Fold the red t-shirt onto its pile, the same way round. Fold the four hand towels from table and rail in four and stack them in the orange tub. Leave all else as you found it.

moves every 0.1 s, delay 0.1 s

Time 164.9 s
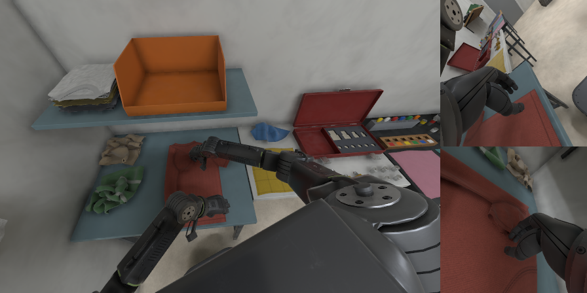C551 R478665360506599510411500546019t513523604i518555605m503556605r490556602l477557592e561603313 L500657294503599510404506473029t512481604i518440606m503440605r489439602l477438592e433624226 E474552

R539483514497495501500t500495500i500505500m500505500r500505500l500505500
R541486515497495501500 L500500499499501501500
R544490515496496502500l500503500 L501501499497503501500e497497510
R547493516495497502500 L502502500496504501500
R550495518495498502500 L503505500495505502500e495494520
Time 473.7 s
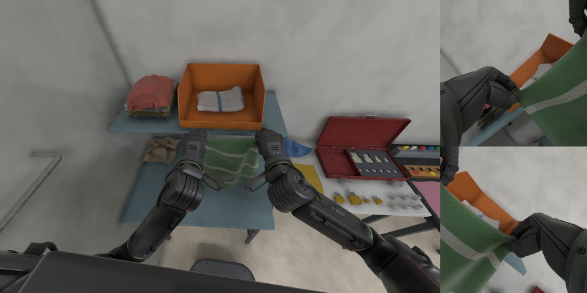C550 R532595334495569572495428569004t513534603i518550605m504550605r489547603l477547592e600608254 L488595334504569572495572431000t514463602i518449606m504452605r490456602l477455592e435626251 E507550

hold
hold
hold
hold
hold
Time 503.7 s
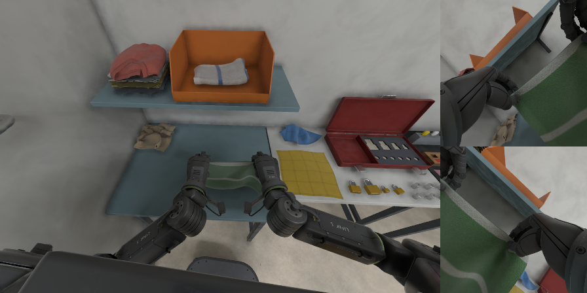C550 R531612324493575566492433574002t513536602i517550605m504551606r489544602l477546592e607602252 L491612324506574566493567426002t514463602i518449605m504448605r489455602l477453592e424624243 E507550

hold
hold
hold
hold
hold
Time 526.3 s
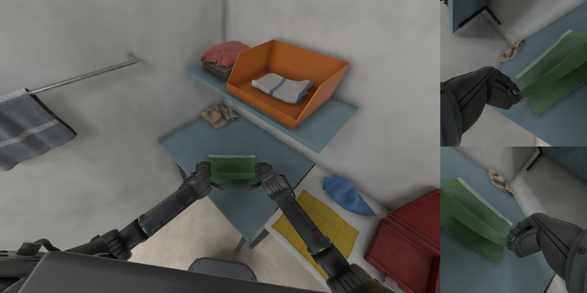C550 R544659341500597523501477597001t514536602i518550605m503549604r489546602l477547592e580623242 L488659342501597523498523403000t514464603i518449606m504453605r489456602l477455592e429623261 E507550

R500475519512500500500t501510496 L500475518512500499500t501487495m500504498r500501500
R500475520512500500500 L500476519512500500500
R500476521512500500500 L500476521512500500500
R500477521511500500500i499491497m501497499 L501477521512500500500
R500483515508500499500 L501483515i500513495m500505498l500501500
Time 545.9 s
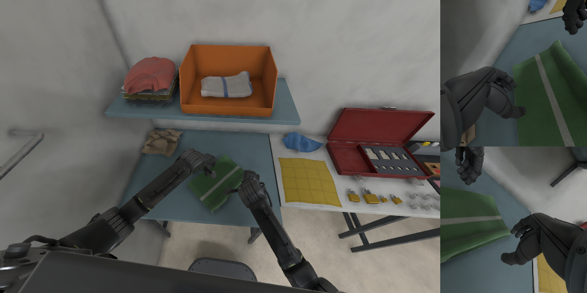C550 R528659329501599510521490597044t512511604i518568605m503568605r489569602l477570592e559628236 L490659347497600496456495411045t512489604i518432605m503432605r489432602l476430592e428617275 E507550

R477509503495511501500e475498517 L493507519498518501500
R478510503496511501500m500501500e483496520 L493508517499518500500m500499500
R479511503497512501500e489496522 L494511516501518499500
R480513503497512501500e491495523 L495513514502518497500
R481515504498512501500e491494523 L495516512503518496500
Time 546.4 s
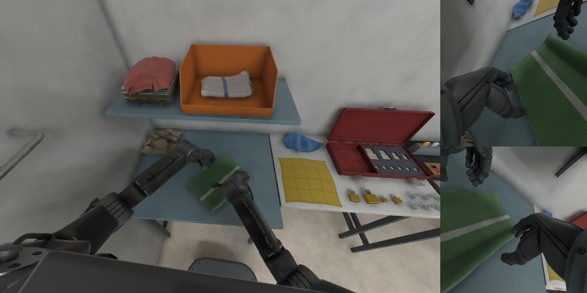C550 R518664330501600503538497592045t512511604i518568605m503568605r489569602l477570592e549626244 L487663355495600494433492426045t512489604i518432605m503432605r489432602l476429592e427611284 E507550

R482515504498512501500t500499500i500501500e491493523 L495516510504517496500t500501500
R486514504498510501500e490494519 L496516508504515496500
R489512503499508501500e490495514 L497513506503512497500
R494507502499505501500
R497504500
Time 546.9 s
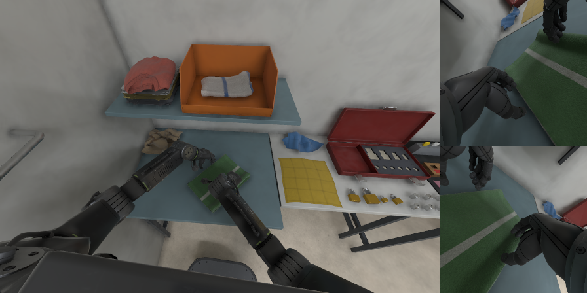C550 R512669332500600500550500586046t512510604i518569605m503568605r489569602l477570592e546625250 L485669359499600499419499441046t512490604i518432605m503431605r489432602l476429592e428609286 E507550

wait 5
R501499499
L501499499
hold
hold
R502501499 L503500499
R502503499e505499504 L504501498
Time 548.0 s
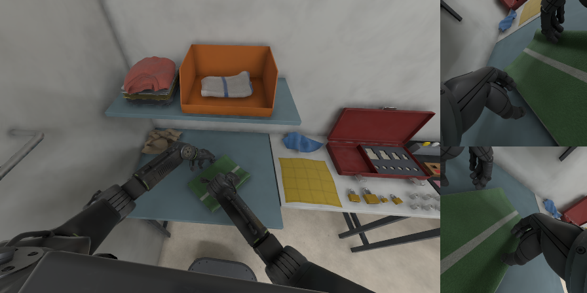C550 R511670332500600500552500585046t512510604i518569605m503568605r489569602l477570592e545624251 L485670360500600499418500443046t512490604i518432605m503431605r489432602l476430592e428609286 E507550

R503506499e508499506 L506503497501500500500
R504507499501501500500e510499506 L507504495
R505508498e510499505 L508506495
R506508497e510500504 L507506495501501500500
R507507496 L506507495
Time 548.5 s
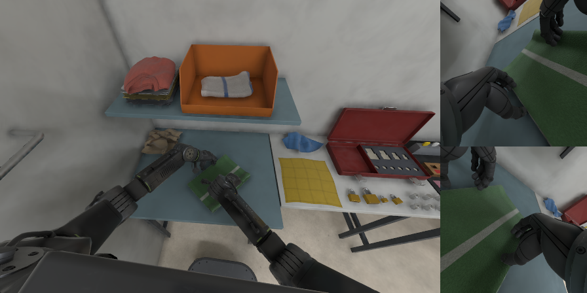C550 R512673332500600500553500585046t512510604i518569605m503568605r489569602l477570592e548624252 L487672359500600500418500443046t512490604i518432605m503431605r489432602l476430592e429610286 E507550

R507506495 L505506495
R506504494 L504506495500500500500
R505503494
L501503497
R502501497
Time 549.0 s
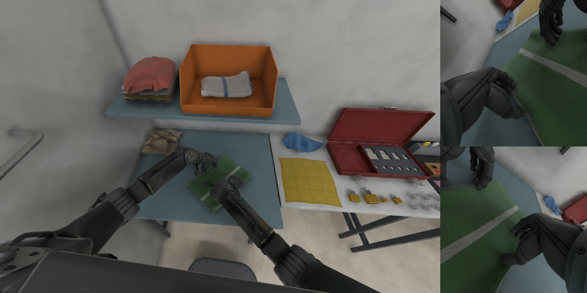C550 R514675330500600500553500585046t512510604i518569605m503568605r489569602l477570592e551625251 L489674357500600500417500444046t512490604i518432605m503431605r489432602l476430592e431611285 E507550

hold
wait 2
L501500499
R501501499 L501501499
R501502499 L501502499
L501503499
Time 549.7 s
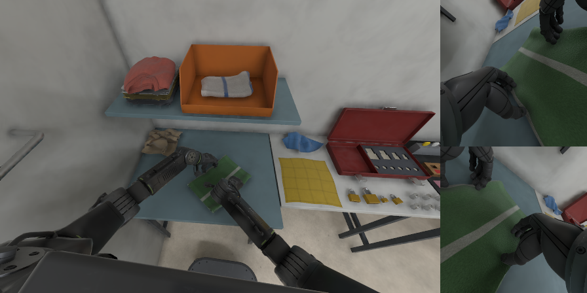C550 R514675330500600500553500585046t512510604i518569605m504568605r489569602l477570592e551625251 L489675357500600500417500444046t512490604i518432605m503431605r489432602l476430592e431611285 E507550

L501503499
R501501499 L500503499
Rm500501501r500501500 L500503499
R501502499
Rt500500501 Li500499501
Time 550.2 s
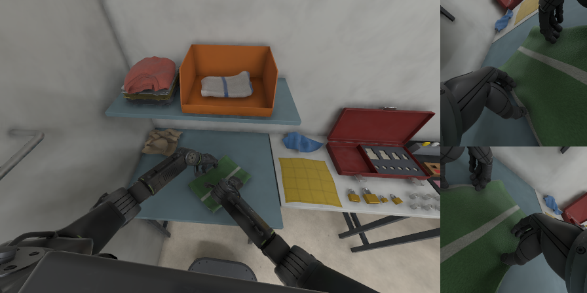C550 R514676330500600501553500585046t513510604i518569605m504569605r489569602l477570592e551625251 L489676357500600501417501444046t512490604i518432605m503431605r489432602l476430592e432611285 E507550

Rm499501500
hold
R501502499t500499500 Lt501500501
Rt500502499i500498500m500499500r500495500l500496500 L501502499t500497501i500501500m500501500r500504500l500504500
Rt500510499i500495500m500497500r500494500l500494500 Lt501490499i500505499m500503499r500505500l500506500
Rt501517497i500491499m500495499l500495500 Lt501483497i499508498m500504499
R501502499t501519497i500490499m500494499r500496500l500497500 L500502499t501481496i499510498m500505499r500504500l500503500
Rt501516496i500490498m500493499r500495500l500496500 L500502499t501485497i500510499m500506500r500504500l501504500
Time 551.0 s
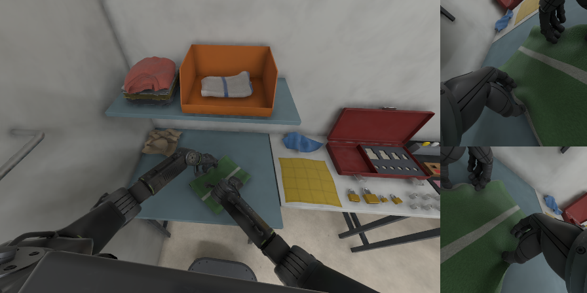C550 R514676331500600501553500585032t513520604i518564605m503566605r489564602l477565592e551625251 L489676358500600501417501444032t513479603i518436605m503434604r489436602l476435592e432611286 E507550

Rt500506499i500494500m500494500r500494500l500495500 Lt500493499r500505500l501505500
R500502498t500499500i500497500m500495500r500494500l500494500 Lt500500501i500505500m500503501r500505500l500505500
Rt499496502r500495500l500495500 L499502499t499504501m500502500r500505500l500505500
Rt499496501m500496500r500496500l500496500 Lt499505501r500505500l500504500
Rt499496501i500500501m500497500 Lt499505501i500502500m500501500
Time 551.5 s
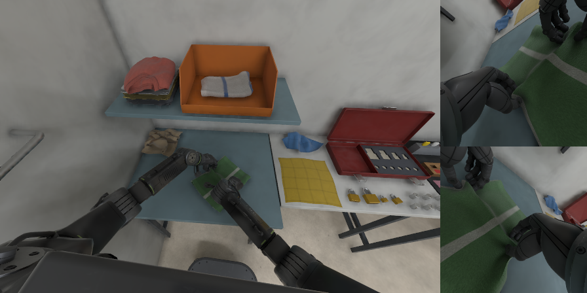C550 R514676331500600501553499585020t513527603i518557605m504561605r490557602l477558592e551625251 L489677358501600501417501444019t513472602i518441604m503440604r489443602l477442592e432611286 E507550

Rt500496501i500501500r500499500l500499500 Li500501501r500501500
Rt500494501i500503500m500500501r500503500l500503500 Lt500506502i500499501m500499501r500497500l500497500
Rt500492501i500505500m500502500r500507500l500507500 Lt500508502i500497501m500498501r500493500l500493500
Rt500492501i500505501m500502500r500507500l500508500 Lt500508501i500496500m500497500r500492500l500492500
Rt500492501i500505501r500507500 Lt500508500i499496500m500497500
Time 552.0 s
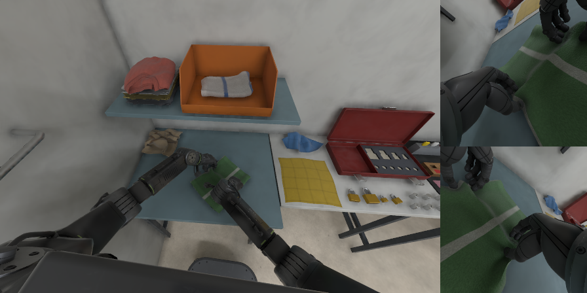C550 R514676331500600501553499585028t513520604i517560605m504562605r490560602l477562592e551625252 L489676358501600501417501444027t513480604i518440605m503439605r489440602l477438592e432611286 E507550

Rt500494501i500504501m499501501r500505500 Lt500507500i499496500
R501503500t500494501m499501501r500504500 Lm500498501
Ri500504501r500503500 Lt500504501i499496501m500498501
Rt500503500i500499500r500496500l500496500 Lt500498500i500499500m500499500r500504500l500504500
R501502499t501511498i500495499m500498499r500493500l500494500 Lt500490499i500504500m500501500r500506500l500506500
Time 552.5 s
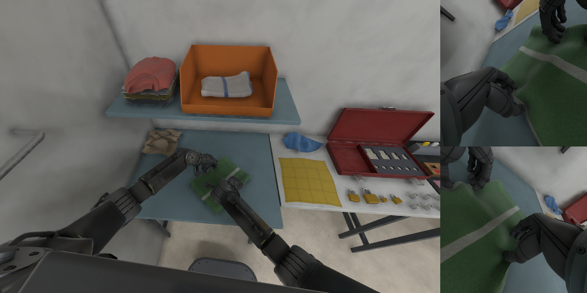C550 R514676331500600501553499585034t513515605i517562606m503563605r490563602l477564592e551625252 L489677358500600501417501444034t513485604i518438605m503438605r489437602l477436592e432611286 E507550

Rt501518496i500491498m500496499 Lt501483497i500508499m500503500
Rt501519495i500490498m500495499 Lt501482496i499509499m500504500
Rr500497500l500498500 Lt501486496i499509498m500505499r500503500l500503500
Rt501509498i500494499m500495500r500497500l500497500 Lt501491497i499509498m500505499r500504500l500504500
R501502498i500494499r500497500l500497500
